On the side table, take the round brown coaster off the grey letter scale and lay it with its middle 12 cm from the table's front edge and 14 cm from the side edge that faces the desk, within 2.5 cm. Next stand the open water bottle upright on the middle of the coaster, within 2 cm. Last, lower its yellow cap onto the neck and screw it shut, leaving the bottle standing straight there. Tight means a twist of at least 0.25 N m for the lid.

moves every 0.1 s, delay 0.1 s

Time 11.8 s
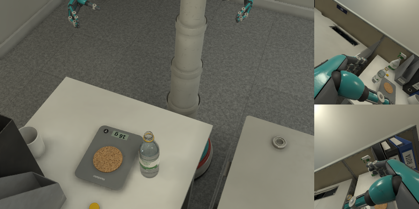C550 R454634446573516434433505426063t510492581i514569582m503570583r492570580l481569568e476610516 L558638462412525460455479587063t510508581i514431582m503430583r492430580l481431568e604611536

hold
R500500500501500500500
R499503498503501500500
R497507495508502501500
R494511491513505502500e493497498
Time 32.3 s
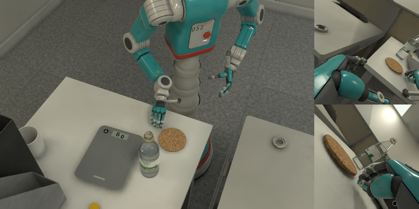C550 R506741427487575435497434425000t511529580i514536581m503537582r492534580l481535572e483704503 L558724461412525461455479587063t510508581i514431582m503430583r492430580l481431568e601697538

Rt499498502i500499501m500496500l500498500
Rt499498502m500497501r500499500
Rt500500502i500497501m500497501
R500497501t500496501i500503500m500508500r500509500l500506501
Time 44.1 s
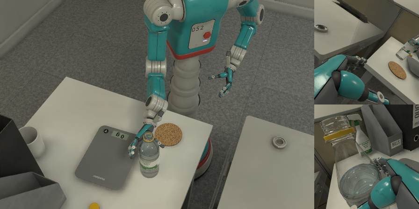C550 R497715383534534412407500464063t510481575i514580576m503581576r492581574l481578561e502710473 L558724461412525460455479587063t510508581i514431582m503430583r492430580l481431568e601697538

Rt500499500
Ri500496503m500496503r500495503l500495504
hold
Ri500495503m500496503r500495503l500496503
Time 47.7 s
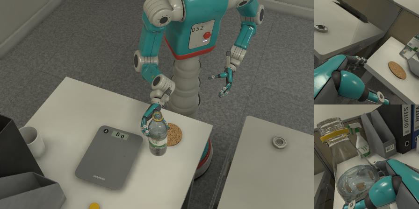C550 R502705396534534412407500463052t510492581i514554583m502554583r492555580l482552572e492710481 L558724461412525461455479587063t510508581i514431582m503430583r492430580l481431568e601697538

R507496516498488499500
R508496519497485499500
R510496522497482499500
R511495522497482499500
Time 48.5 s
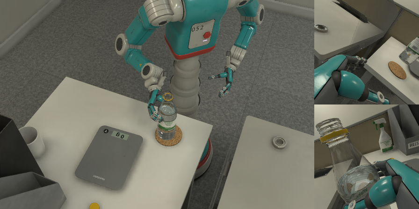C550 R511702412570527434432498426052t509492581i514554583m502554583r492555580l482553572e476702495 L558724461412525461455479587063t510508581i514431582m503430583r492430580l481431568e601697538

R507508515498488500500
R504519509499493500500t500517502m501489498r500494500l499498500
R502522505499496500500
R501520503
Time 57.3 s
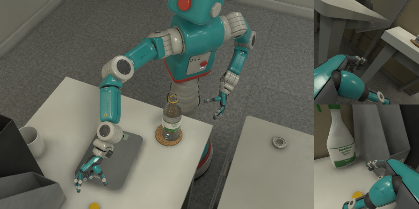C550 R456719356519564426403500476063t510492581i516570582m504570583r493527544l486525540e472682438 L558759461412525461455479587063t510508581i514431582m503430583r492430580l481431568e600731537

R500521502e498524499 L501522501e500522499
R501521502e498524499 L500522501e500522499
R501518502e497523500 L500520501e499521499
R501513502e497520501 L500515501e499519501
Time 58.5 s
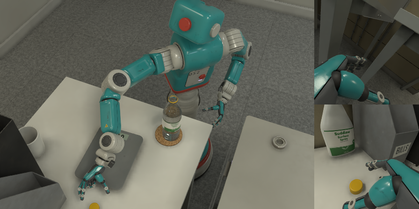C550 R456732356519564426403500476063t510492581i516569582m504570583r493527544l486525540e469697439 L558773461412525461455479587063t510508581i514431582m503430583r492430580l481431568e599745538

R497517489i500497500m500495500
R499516492t500504500i500499499m500498500
R500514497t500507501i500499500m500496500r500500499
R500512501t500502500m500498500
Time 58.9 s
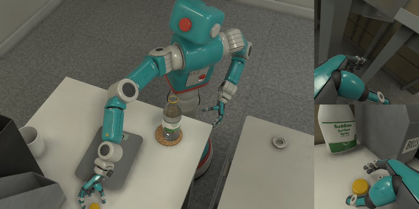C550 R455739351519564426403500476050t510501582i516561583m504560583r493527544l486525540e475702433 L558773461412525461455479587063t510508581i514431582m503430583r492430580l481431568e599745538

R500507503t500510499i500496500m500495499l500501499
Rt500498500i500501500m500501500
R501499502t500497500i500501500
Rr500500501l501500500
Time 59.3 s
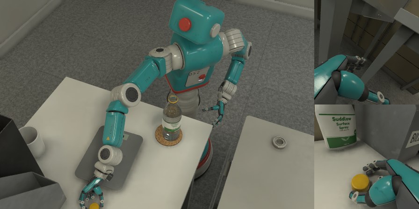C550 R455742351519564426403500475039t510508582i516557583m504556582r493527543l486526539e477704432 L558773461412525461455479587063t510508581i514431582m503430583r492430580l481431568e599745538

Rm500502500
hold
hold
Rt500504500i500496500m500494500
Rt500510500i500490500m500488500
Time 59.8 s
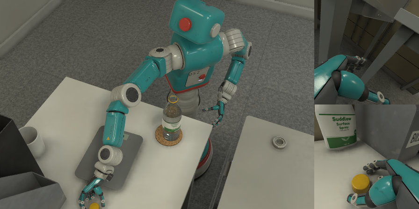C550 R455742351519564426403500476046t510503582i516559583m504559583r493526544l486526539e477704432 L558773461412525461455479587063t510508581i514431582m503430583r492430580l481431568e599745538

Rt500510500m500488500
Rt500510500i500491500m500495500
Rt500500499i500498500
Rt500506499i500496499m500496499r500500499
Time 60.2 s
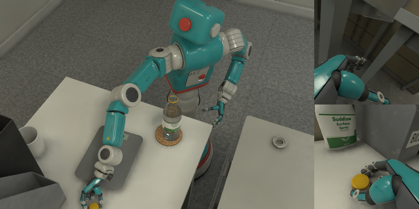C550 R455742351519564426403500476028t510511583i516549583m504549583r493526544l486526539e477704432 L558773461412525461455479587063t510508581i514431582m503430583r492430580l481431568e599745538

Rt501513497i499493498m499492497r500500498l500500498
Rt501518496i499491498m499491497
R501497503i499492498r500500498
R501488503t501519495i499490498m500490497r500500498l500500498
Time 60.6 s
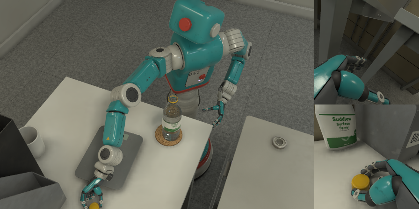C550 R455742351519564426403500475026t510512582i516548583m504548582r493526542l486526537e477704432 L558773461412525461455479587063t510508581i514431582m503430583r492430580l481431568e599745538

R502478506500501500500i499491498
R504472515i499494499m500487496r500500498
R508471524l500500498
R510477526
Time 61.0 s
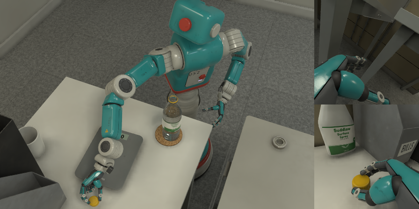C550 R456733355518565426403500476023t511513582i516545583m503549583r493526540l486526536e473699435 L558773461412525461455479587063t510508581i514431582m503430583r492430580l481431568e599745538

R510485522r500500498
R507493513
R503497506
hold
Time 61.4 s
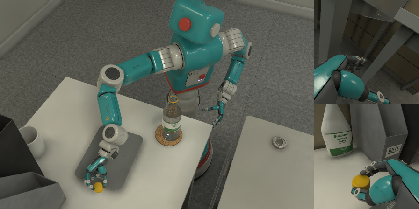C550 R459728362518564426403500476023t511513582i516545583m503548583r493526538l486526534e464698444 L558773461412525461455479587063t510508581i514431582m503430583r492430580l481431568e599745538

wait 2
Rt499517495r500501500l500501500
hold
R500499501
hold
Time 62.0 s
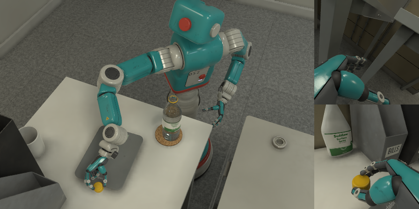C550 R459728362518564426403500476023t510513582i515545583m503549583r493527538l485527534e464698445 L558773461412525461455479587063t510508581i514431582m503430583r492430580l481431568e599745538

hold
hold
R501497501 L500498501
R501494502e502495499 L500495501e499497500
R500490502e502490499 L500492501e499493499
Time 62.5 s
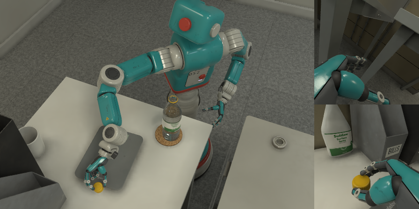C550 R459728362518564426403500476023t510513582i515545583m503549583r493527538l485527534e464698444 L558773461412525461455479587063t510508581i514431582m503430583r492430580l481431568e599745538

R500486502499500500500e502485499 L500488501e499489499
R501482502e503480499 L501483501e499485499
R501478502e503477499 L501479501e499482500
R501475502e503475499 L500476501e498481501
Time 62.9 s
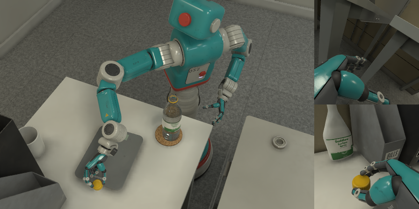C550 R459723362518564425403500476023t510513582i515545583m503549583r493527538l485527534e464692445 L558768461412525460455479587063t510508581i514431582m503430583r492430580l481431568e599740538

R500472502e503475499 L500472501499500500500e497481502
R500474502e503476499 L500475501e498481501
R501477502e503477499 L500479501e499481500
R501479502e503477498 L501479501e499481499
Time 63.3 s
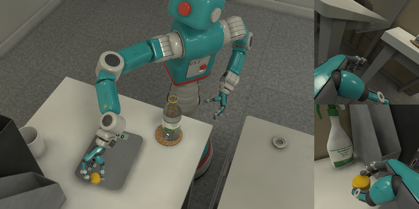C550 R458712362518564425403500476023t510513582i515545583m503549583r493527538l485527534e465682445 L558757461412525460455480587063t510508581i514431582m503430583r492430580l481431568e598732540

R500478502e503477498 L501478501e499481500
R500479502e503477498 L500480501e499481499
R501476501e503476498 L500478501e499480499
R501477501t499517495m501487494r500501499e503476498 L501478501e500479499
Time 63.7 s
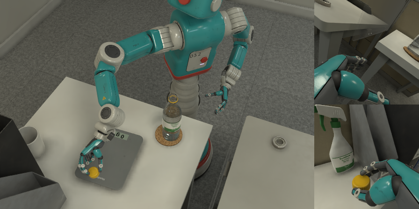C550 R458704362518564425403500476023t510513582i515545583m503549583r493527538l485527534e465672445 L558748461412525460455479587063t510508581i514431582m503430583r492430580l481431568e598724540

R500477502e503476499 L501477501e500479499
R501476502e503476499 L500477501e499480500
R501477502e503477499 L500477501e499480500
R500477502e503477499 L501477501e499480500
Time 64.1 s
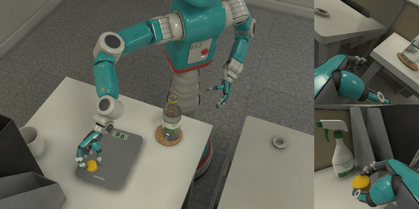C550 R459694362518564425403500476023t508513582i516544583m505548582r493528537l485527534e466662445 L558739461412525460455479587063t510508581i514431582m503430583r492430580l481431568e597714540

R500477502t502518496m499488496e503477499 L501479501e500480499
R501477502e503477499 L500478501e499480499
R501478502e503478498 L500478501e500480499
R501477502t503518495e503478499 L500478501e499480500
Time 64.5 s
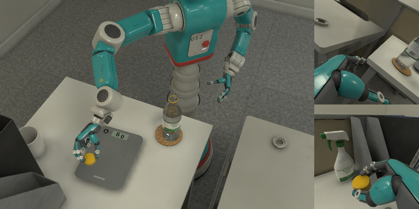C550 R458685362518564425403500476023t508513582i516544583m504548582r493528537l485527534e467653445 L558730461412525460455480587063t510508581i514431582m503430583r492430580l481431568e597706540

R501477502e503478499 L501478501e499480500
R501478502e503479498 L501479502e500480499
R501479502e503480498 L501480502e500480499
R501479501e503479498 L500480501e499480499
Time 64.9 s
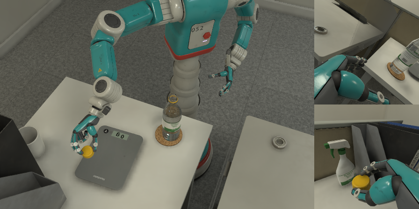C550 R459676362518564425403500476023t510513582i516545583m504548582r493528537l485527534e468644445 L558721461412525460455479587063t510508581i514431582m503430583r492430580l481431568e597697540

R500476501e503477498 L500477501e499479499
R500476502e503477499 L500476501e499479499
R501477502e502478499 L501477501e499479500
R501477502e503478499 L501477501e499479499
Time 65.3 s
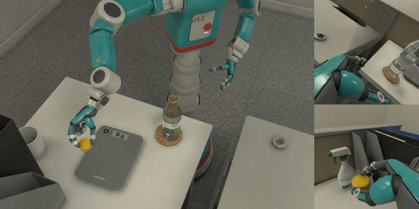C550 R458667361518564425403500476023t510513582i516545583m504548582r493528537l485527534e468634445 L558712461412525460455479587063t510508581i514431582m503430583r492430580l481431568e597688540

R501477502e503478499 L500477501e500479499
R501479502e503479499 L500480501e500480499
R501483502e503481498 L501483502501500500500e501480498
R501487502e503484498 L501487502e502483497
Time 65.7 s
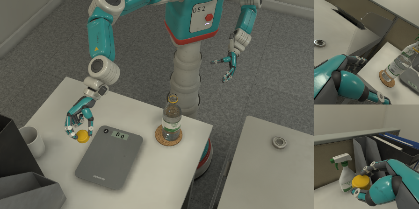C550 R459658361518564425403500476023t510513582i516545583m504548582r493528537l485527534e469625445 L558703461412525460455480587063t510508581i514431582m503430583r492430580l481431568e596679540

R501491502t499517495m500487495e502490498 L500492501e501490498
L500496501e499497499
hold
hold
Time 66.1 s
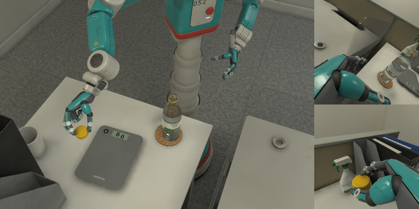C550 R459654361518564425403500476023t510513582i516544583m504548582r493528537l485527534e469621444 L558699461412526461455479587063t510508581i514431582m503430583r492430580l481431568e597674540

R507502510499490500500 L495500494498501500500
R514507518498478499500 L489501486497503500500
R521513526497468499500t502518495 L482501477495505501500
R526515529496463499500 L479502472494506501500
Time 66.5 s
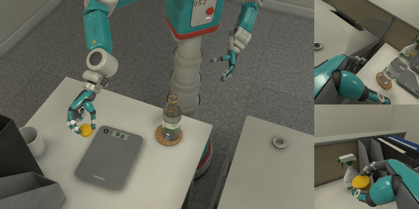C550 R463657366534563430410500457023t509513582i516544583m504548582r493528537l485527534e461624452 L555700457411524462458481589063t510508581i514431582m503430583r492430580l481431568e595678534

R526513526496467498500 L481502474495505500500
R522510521496473498500 L485501479496504500500
R518508518497477499500 L487501483496504500500
R516508518497478500500 L488501483496504500500
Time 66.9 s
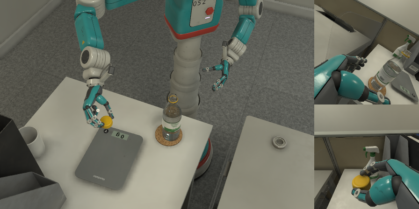C550 R472662375561558446434499425023t510513582i516544583m504548582r493528537l485527534e455633460 L547700448408522467463487592063t510508581i514431582m503430583r492430580l481431568e594682524

R515508518497478500500 L488501483496503500500
R516508518497477500500 L487501483496503500500
R518508519497476499500 L486502483497503500500
R523510522496472499500 L483502479496504501500
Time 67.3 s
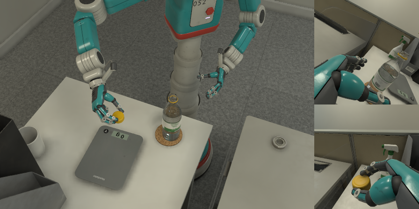C550 R478666382575556465460496408023t510513582i516544583m504548582r493528537l485527534e454641464 L542701440407520470468492595063t510508581i514431582m503430583r492430580l481431568e593683513

R528513526495465499500 L479502474495505501500
R532515529495460499500 L477502472495505500500
R533516530494458498500 L476501476496504500500
R533516531494457498500 L477500481497503500500
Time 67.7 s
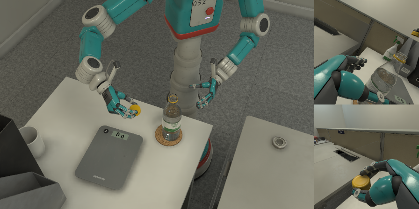C550 R489671392585553500506491401023t510513582i516544583m504548582r493528537l485527534e459654463 L533702429405517475475498597063t510508581i514431582m503430583r492430580l481431568e592680496

R533515532495457499500 L477499486
R532514531496458499500 L479499489
R531513529497458499500 L480499491
R530511526499458500500 L482498492
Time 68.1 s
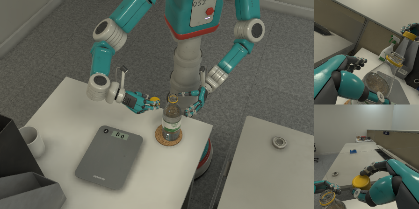C550 R502678405572552546561483423023t510513582i516544583m504548582r493528537l485527534e468660455 L524703422404517478477500597063t510508581i514431582m503430583r492430580l481431568e583677486

R529508525500458500500 L484499493
R525506522500463500500 L486499494
R519504518499471500500 L488498496
R512502513499481500500 L492498498
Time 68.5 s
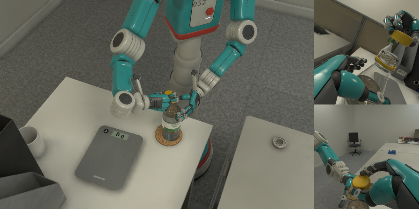C550 R513683415536552577593482469023t510513582i516544583m504548582r493528537l485527534e483659443 L517703418404517478477500597063t510508581i514431582m503430583r492430580l481431568e575675481

hold
R502498505
hold
hold
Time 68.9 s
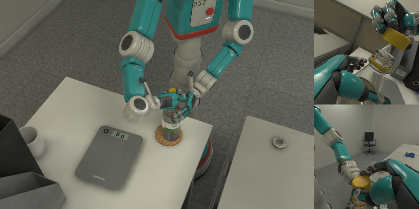C550 R516684418522553582597482486023t510513582i516544583m504548582r493528537l485527534e488659441 L514703417404517478477500597063t510508581i514431582m503430583r492430580l481431568e572674480

hold
hold
L501498503
R501499504 L501497504
